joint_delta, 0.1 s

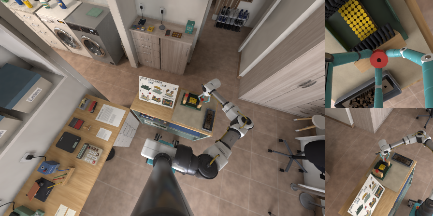R joints 77 37 -93 84 80 -78 113, 648 -217 131, 0 0 -100, 42 -91 0, 29, tips 0 -20 199, 18 11 199, -19 10 199. Torso joints 506. Base. Camera 30 10 1185, 34 13 -93, 34 -94 -1

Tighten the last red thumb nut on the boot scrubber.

R486501522500488488878485t500521493i475488490m525483489 B500500500
